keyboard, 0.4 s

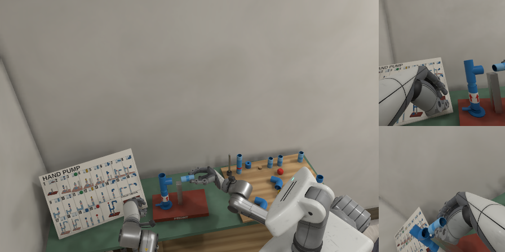R -50 1118 1145, -99 5 -13, -13 -6 99, 18, tips 16 33 134, 25 68 135, 6 67 135, -11 46 60. L -267 1160 1020, 24 72 65, 45 51 -74, 12, tips 16 -37 134, 26 -64 135, 6 -65 135, -11 -44 71. Base. Camera 1300, -3 58 81, 100 6 0

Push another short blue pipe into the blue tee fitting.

R> a23 s4 k1 e1 j2 x15 thumb -2 -6 3 index 1 3 1 middle 0 2 1
